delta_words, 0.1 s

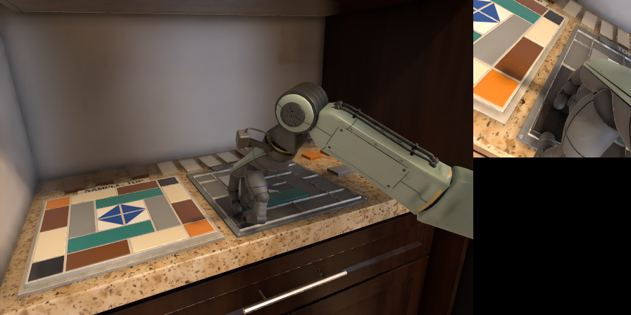R 7 327 565, -12 97 -20, -42 13 90, 26, tips 23 25 130, 22 85 130, 8 54 76, -13 52 68. Base. Camera 341, -1 32 95, 100 3 0

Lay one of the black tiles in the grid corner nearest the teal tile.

R left 2 down 2 tipaway 4 tipleft 2 close 15t500501499i500499500m500500500r500500500 B500500500
